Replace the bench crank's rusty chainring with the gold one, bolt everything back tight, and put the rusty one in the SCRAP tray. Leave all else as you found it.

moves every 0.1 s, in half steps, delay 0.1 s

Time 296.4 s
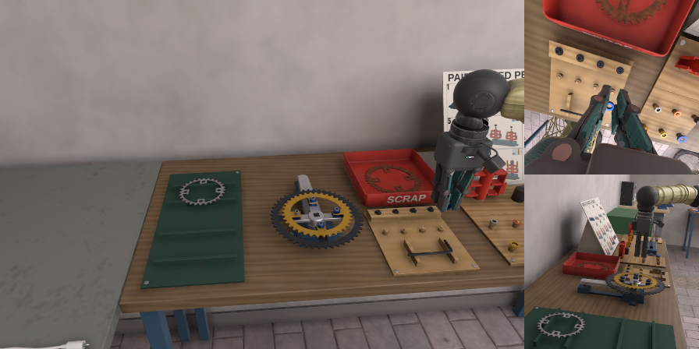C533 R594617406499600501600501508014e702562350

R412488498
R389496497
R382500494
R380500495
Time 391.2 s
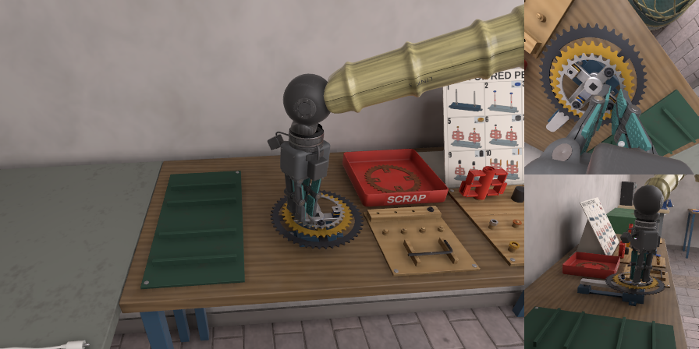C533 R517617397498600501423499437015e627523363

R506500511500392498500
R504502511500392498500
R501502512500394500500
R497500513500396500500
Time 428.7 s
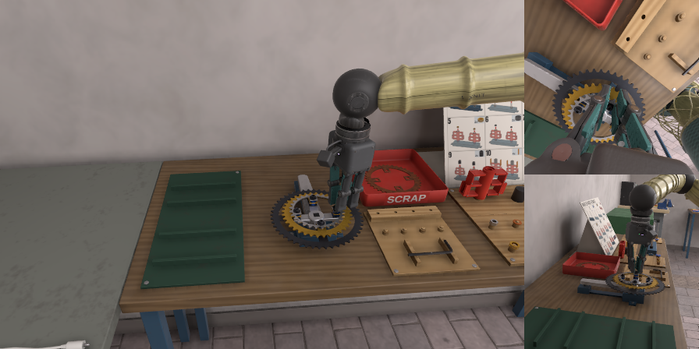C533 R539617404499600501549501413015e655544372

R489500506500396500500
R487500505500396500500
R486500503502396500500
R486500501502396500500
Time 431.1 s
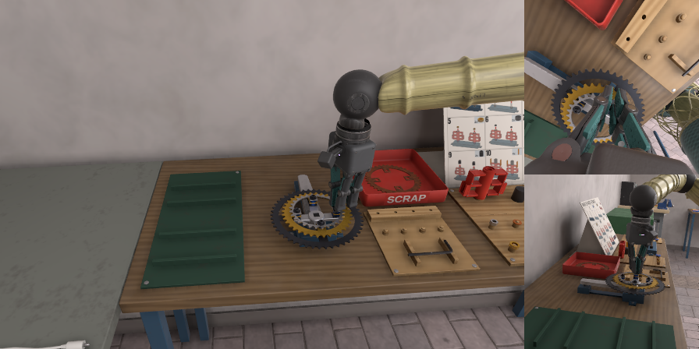C533 R540617403499600501532501405008e655543372

R498502488500606500500
R496502489498604500500
R494502489498604500500
R490502490500606500500
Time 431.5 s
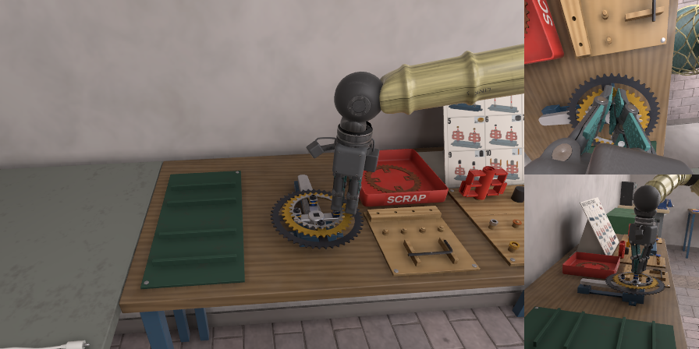C533 R540617400499600501455500411008e653535366

R488502492500608500500
R487502495500610500500
R485502497500610500500
R485502499500612500500
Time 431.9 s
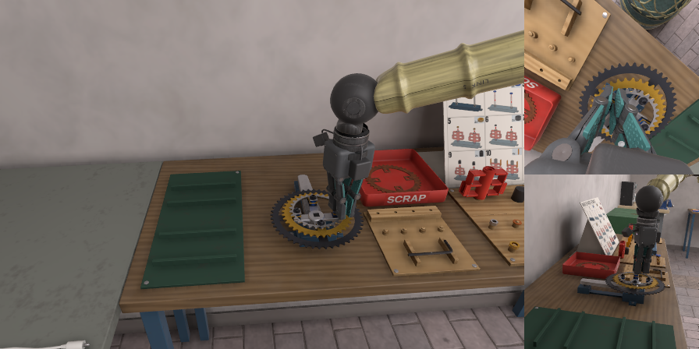C533 R537617398499600501404499472008e646524360

R484502501500612500500
R485502505500614500500
R485502507500614500500
R488502511500614500500e424446449
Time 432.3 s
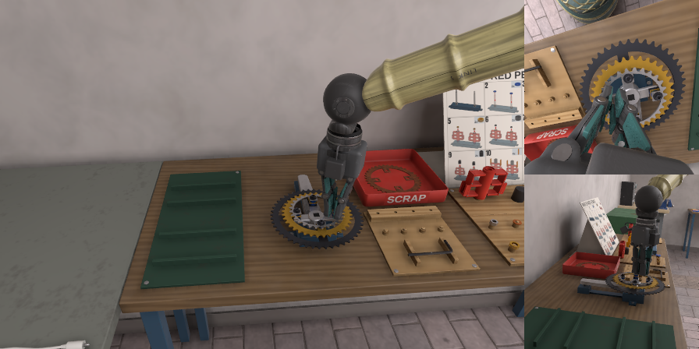C533 R534617399499600501416499554008e634512351

R490502512500612500500
R494502509502576498500
R497502505502530498500
hold
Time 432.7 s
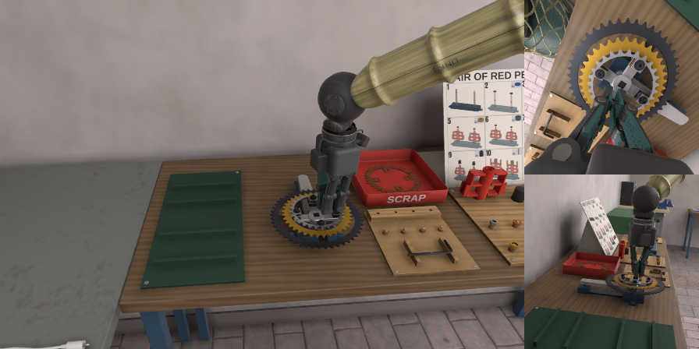C533 R532617401499600501466499594008e620503341

hold
R500500500500492500510e515508511
R500498498500480500507e531516520
R503498493500442502500
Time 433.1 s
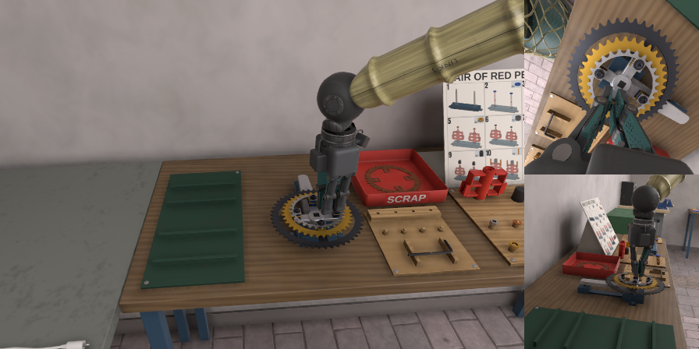C533 R532617401500600501464499593014e620503341

R506498489500404502500
R512500489500388500500
R513500493500386500500
R511500496500386500500
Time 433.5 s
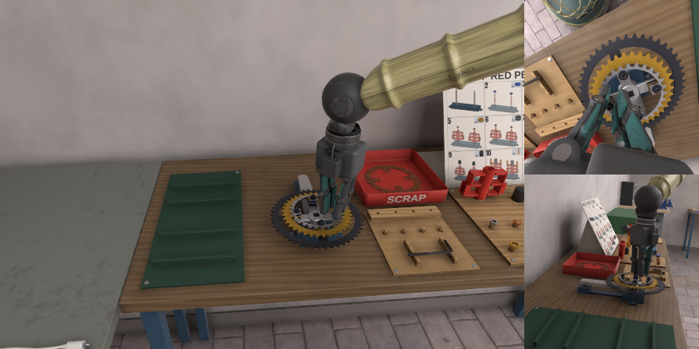C533 R534617399499600501412499548015e633511350

R514500499500386500500
R515502501500388500500
R513502503500390500500
R509500506500392500500
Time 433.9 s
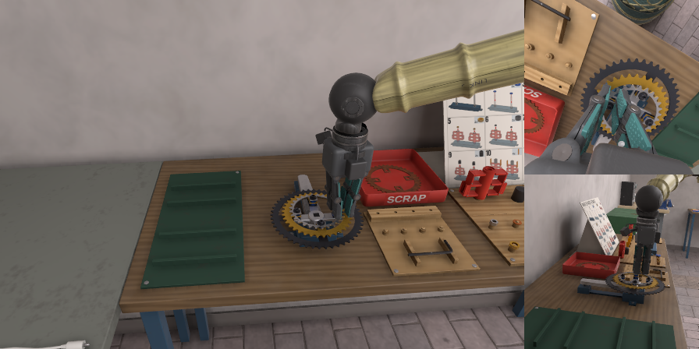C533 R537617399499600501406499466015e646524360

R510500508500392500500
R508502510500394500500
R504502511500396500500
R501500512500396500500
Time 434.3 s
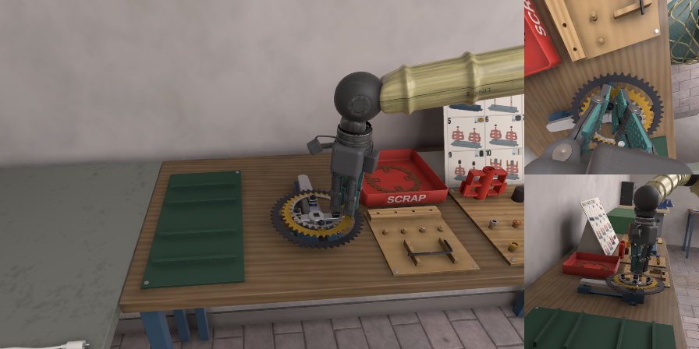C533 R540617401499600501460500408015e653535367

R501500512500396500500
R499500513500396498500
R497500513502396500500
R492500510502396500500
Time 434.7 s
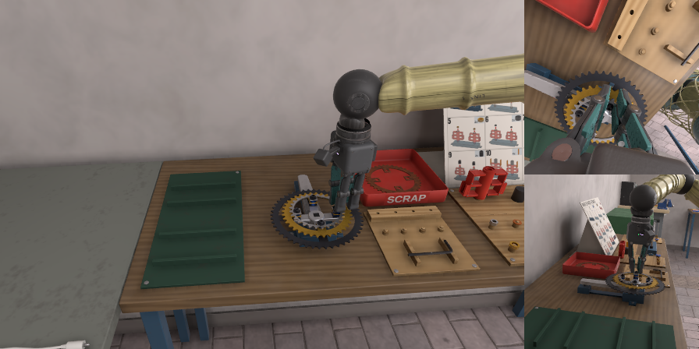C533 R540617404499600501537501407015e655545372

R491500508500396500500
R487502507500396500500
R487502505500396500500
R486500503500396500500
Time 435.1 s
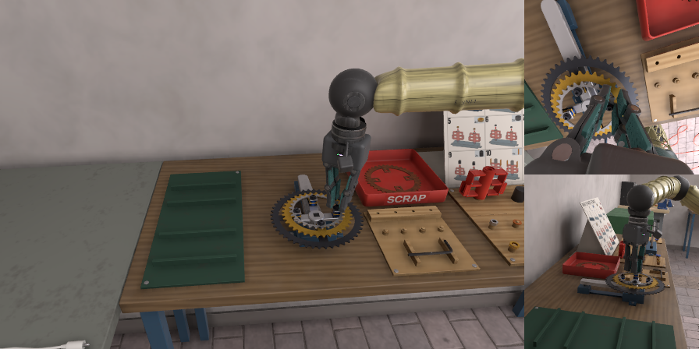C533 R538617406499600501592502461015e655553377

R486500501502394500500
R485500497502394500500
R486500493500392500500
R488500492500392500500
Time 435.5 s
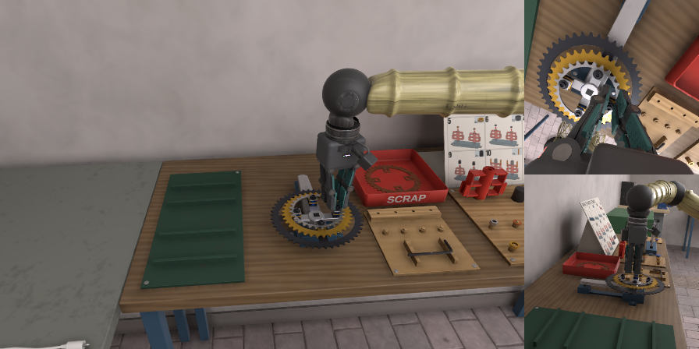C533 R535617406499600501592501539015e653559381

R493500495502420500500
R497502497500464500485
R500502498500494500500
R500502500500506500500
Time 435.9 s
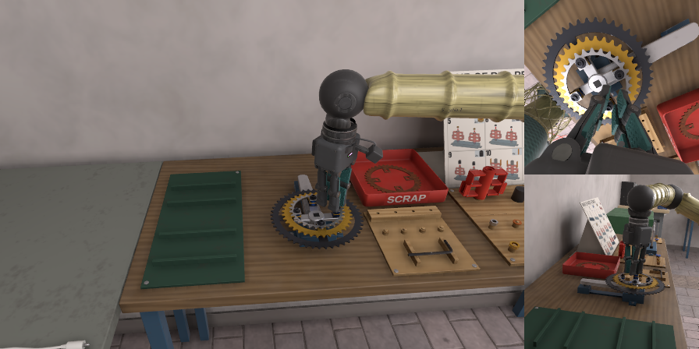C533 R533617405499600501565500576011e652563383

R503502503500536500500
R508502507500578500500
R511502506500602500500
R511502504500606498500
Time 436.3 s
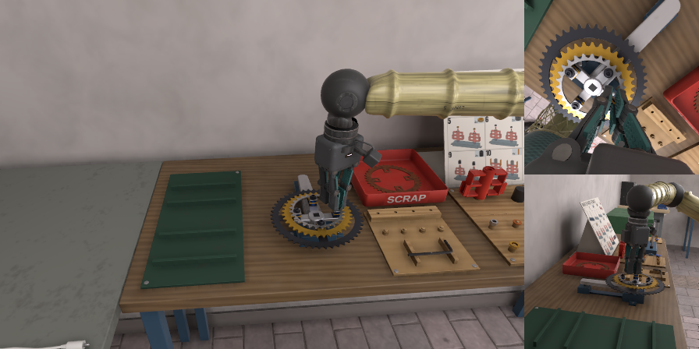C533 R535617406498600501589501545008e653561382

R513502501500604498500e505476487
R512502499500604500500
R512502498500604500500
R511502494500604500500
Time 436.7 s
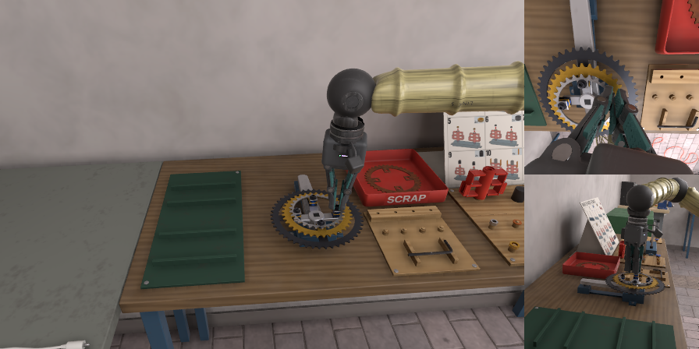C533 R538617406499600501595502468008e655555378

R509502492500604498500
R506502491500604498500
R504502489500604500500
R502502489500604500500
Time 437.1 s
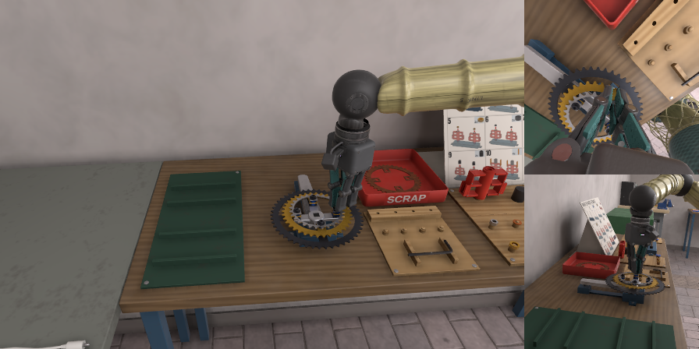C533 R540617404499600501545501411008e656547374

R499502488498604500500
R498502488498606500500
R494502489500604500500
R492502490500604500500
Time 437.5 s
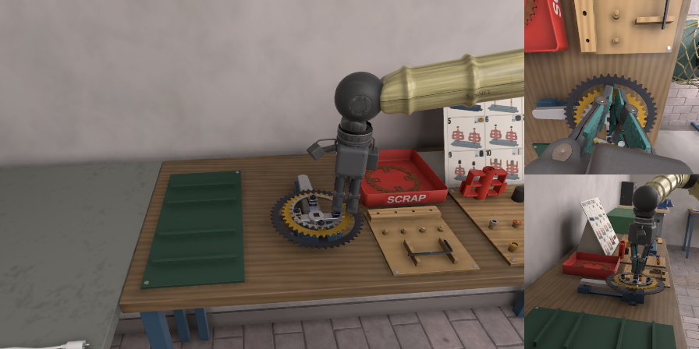C533 R540618401499600501468500405008e654538369

R490502490500608500500
R488502492500610500500
R487502495500608500500
R485502497500610500500
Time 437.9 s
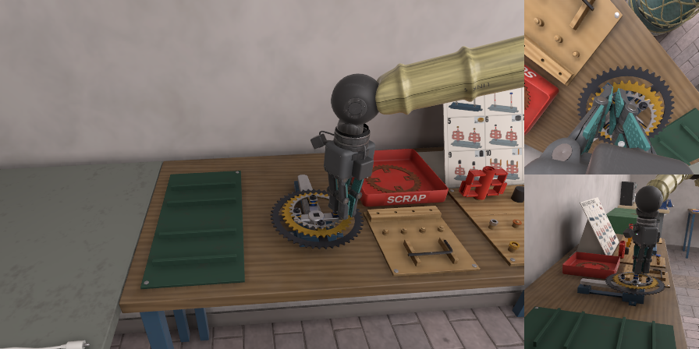C533 R538618399499600501409500458008e648527362

R484502501500612500500
R484502503500614500500
R485502507500614500500
R486502509500614500500
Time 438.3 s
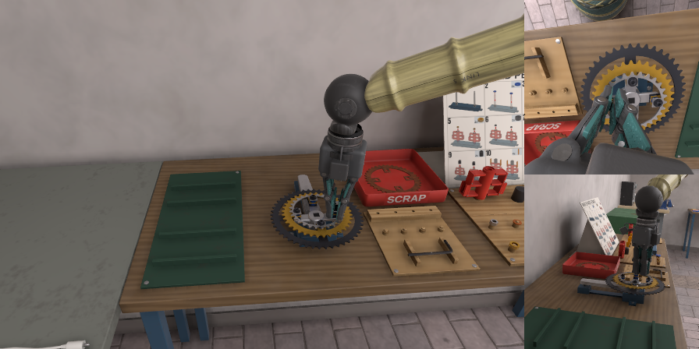C533 R534618399499600501409499540008e638516354

R488502511500614500500
R490502512502604500500
R495502507502562500500
hold
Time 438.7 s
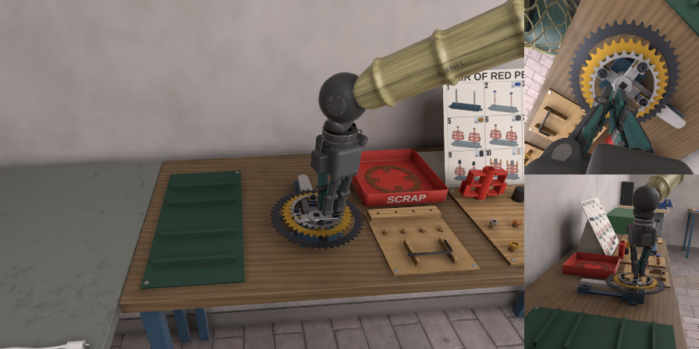C533 R532618401499600501464499593008e624505345

R500502500500502500500
hold
R500502500500498500510
R500500498500492500507e515510513
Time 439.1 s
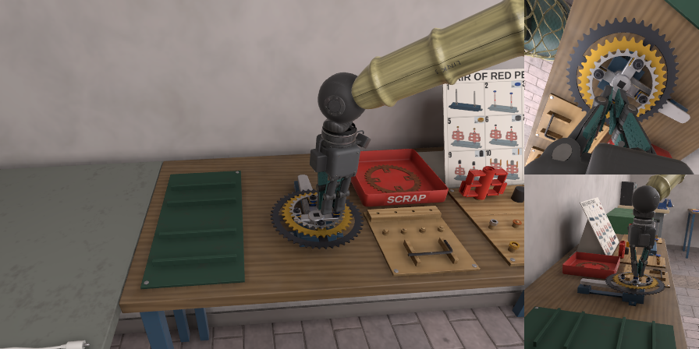C533 R532618401499600501468499595008e622504343

R502498498500476500500e530520524
R505498493500438500500
R508498490500404500500
R510500490500388500500
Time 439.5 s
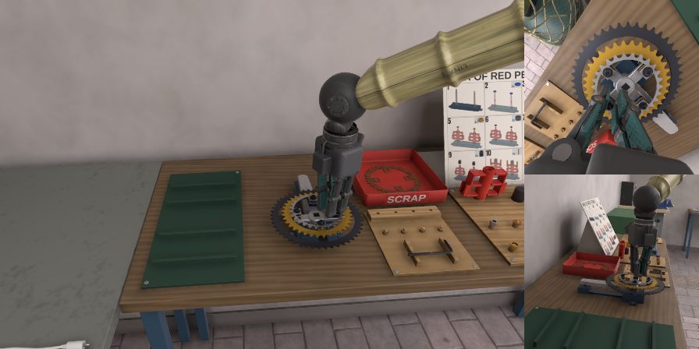C533 R533617400499600501439499579015e628508347

R511500494500386500500
R511500496500386500500
R514500497500386500500
R515502501500388500500
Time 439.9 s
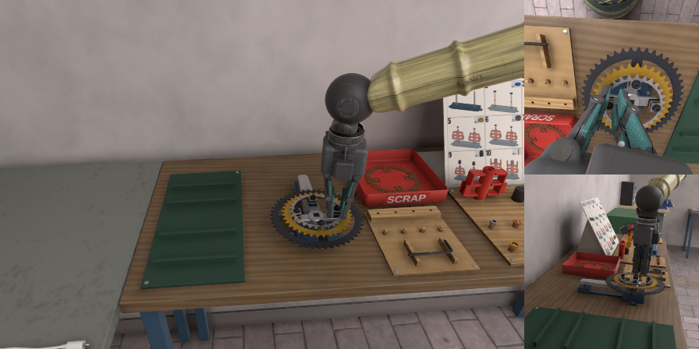C533 R536617398499600501400499505015e642520357

R513502503500390500500
R511500506500392500500
R510500508500392498500
R506500511500394498500
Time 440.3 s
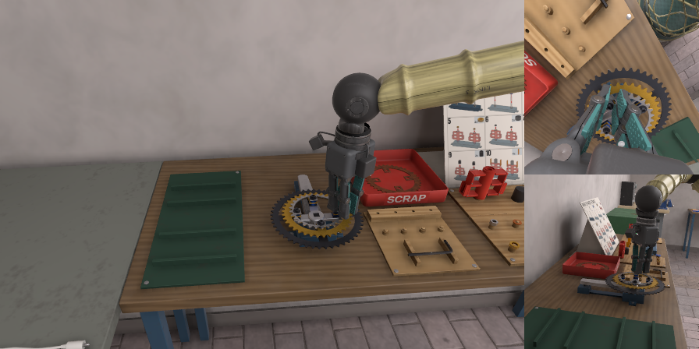C533 R539617400499600501429500430015e651532365

R502502512500396500500
R502502512500396500500
R501500514500396500500
R497500515500396500500
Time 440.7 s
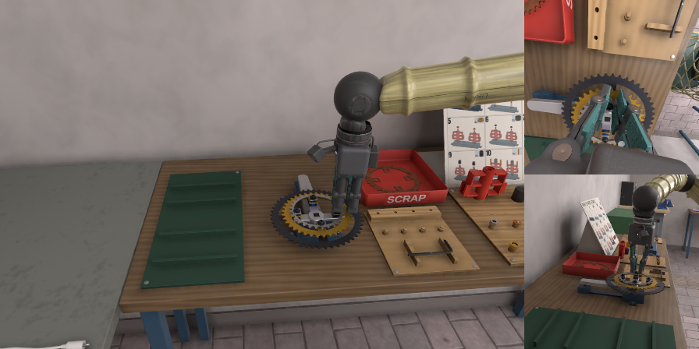C533 R540617402499600501501501400015e655542371

R494500511500398500500
R492500510500396500500
R490500508500396500500
R489500506502396500500
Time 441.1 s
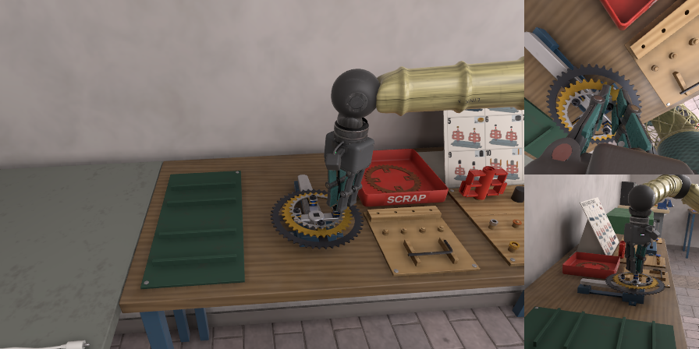C533 R539617405499600500571501430015e656550376

R489500504502396500500
R488500502500396500500
R486500501500396500500
R487502497500396500500
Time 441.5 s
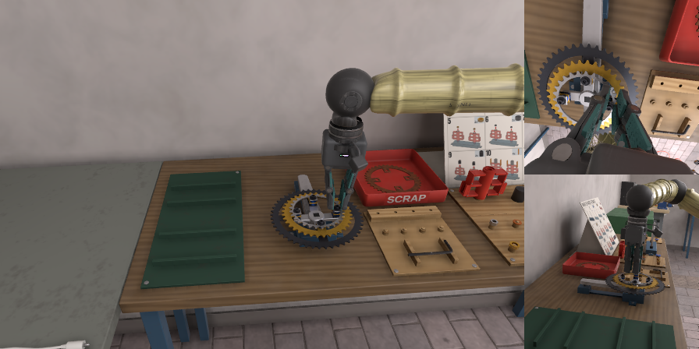C533 R536617406499600501600501501015e655557379

R486500493500396500500
R488500492502394500500
R491500494502420500500e494526511
R495502497500464500485
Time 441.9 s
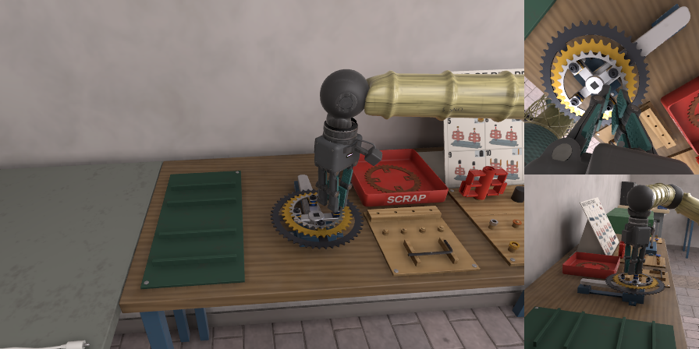C533 R534618405499600501571500570015e653563383

R500502498500494500500
R500500500500506500500
R505502503500536498500
R508502507500578500500
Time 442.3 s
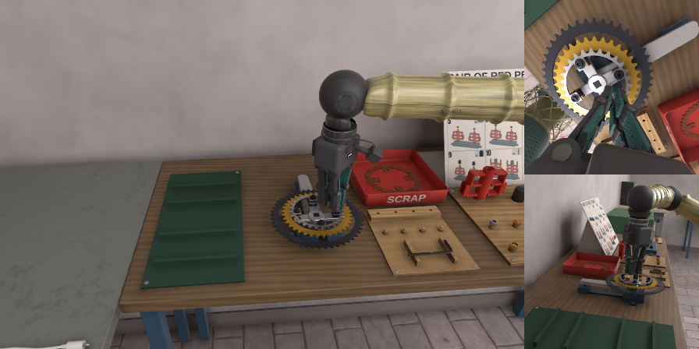C533 R534618405499600501569500573008e653565383

R511502506500600500500
R513502503500606500500
R513502501500604498500
R512502499500604498500
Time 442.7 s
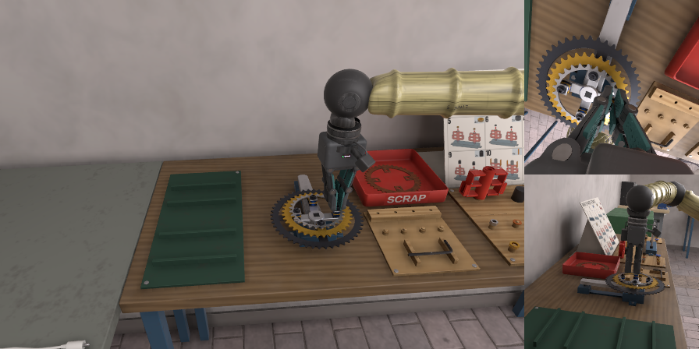C533 R536618406499600501600501507008e654559381

R511502496500604500500
R511502494500606500500e507474484
R509502492500604500500
R506502491498604500500
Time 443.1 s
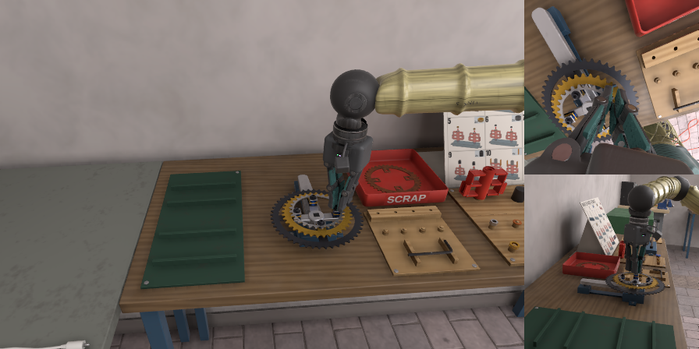C533 R539618405499600501575502434008e656553377

R504502489498604500500
R501502487500604500500
R499502488500604500500
R498502488498604500500
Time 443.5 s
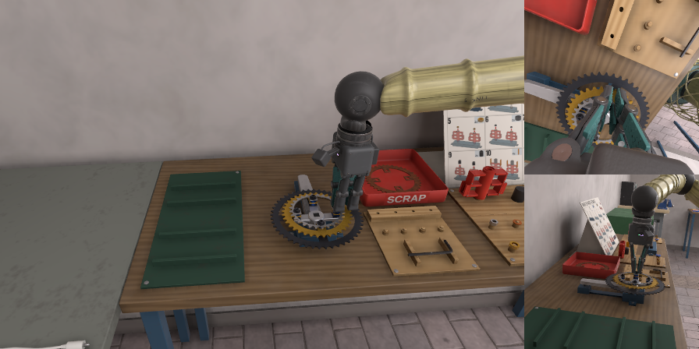C533 R540618402499600501507502400008e656545372

R494502489498604500500
R492502490498606500500
R490502490500608500500
R488502492500608500500
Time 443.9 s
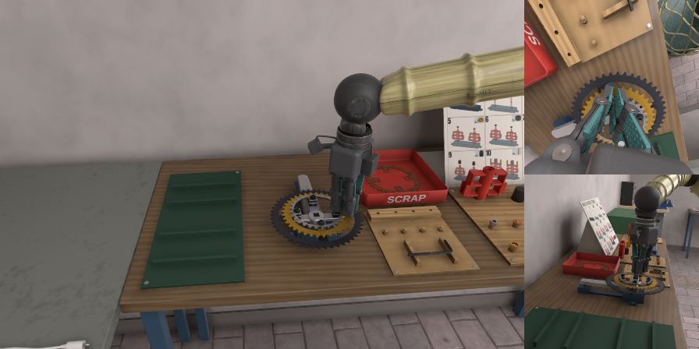C533 R539618400499600501433500425008e653536367

R487502495500608500500
R485502497500610500500
R484502501500612500500
R484502503500614500500
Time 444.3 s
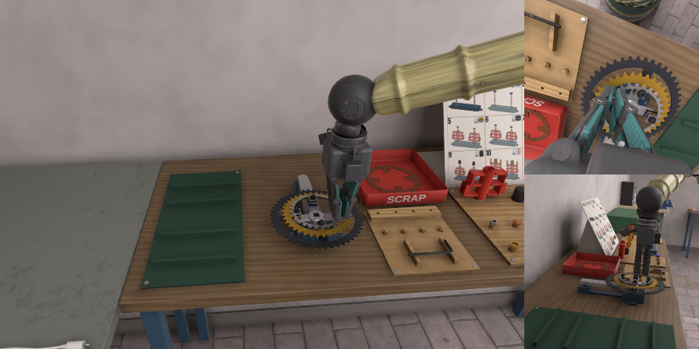C533 R536618398499600501400499498008e645524360

R485502507500614500500
R488502509500614500500
R488502511500614500500
R492502512500604500500
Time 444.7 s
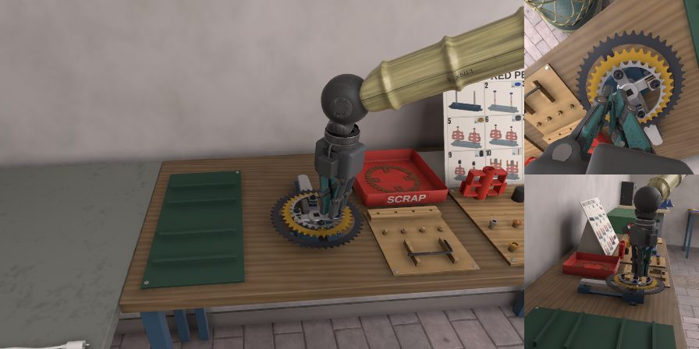C533 R533618399499600501434499575008e634513352

R495502507500562498500
R498502502502520498500
R500502500502502500500
hold
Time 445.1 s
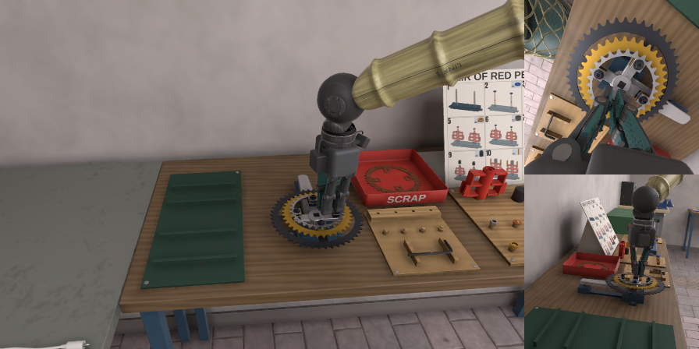C533 R532618401499600501467499594008e625507346

R500500500500498500510
R500500500500492500507
R502500498500478500500
R505496493500440500500
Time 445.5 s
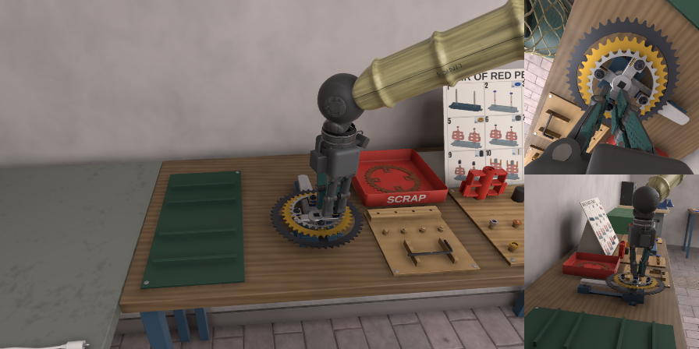C533 R532618401499600501463499593015e625507346

R508498488500402500500
R510500490500386500500
R511500494500386500500
R511500496500386500500
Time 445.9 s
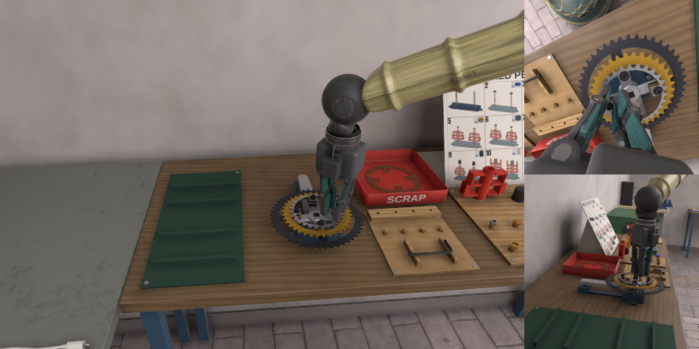C533 R534617399499600501411499546015e636515353

R514500499500388500500
R515502503500390500500
R513502503500390500500
R511500506500390500500
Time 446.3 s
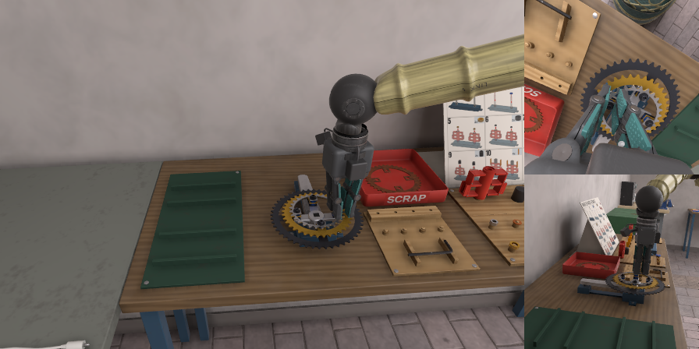C533 R538618399499600501407500464015e647527362

R510500508500392498500
R506500511500394498500
R502502512500396500500
R502502512500396500500
